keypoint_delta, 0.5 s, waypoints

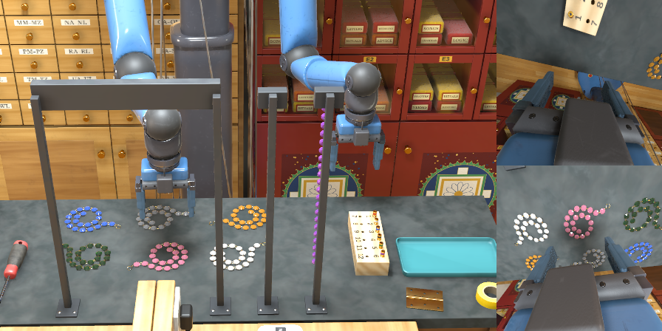R -170 1091 1416, -1 100 0, -100 -1 -8, 94. L 255 1095 1605, -1 100 0, -100 -1 -8, 94. Base. Camera 1213, 0 57 82, 100 -1 0

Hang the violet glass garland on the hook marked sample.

R491501500503498499503500499 L492497499501502501501500501 B500498499
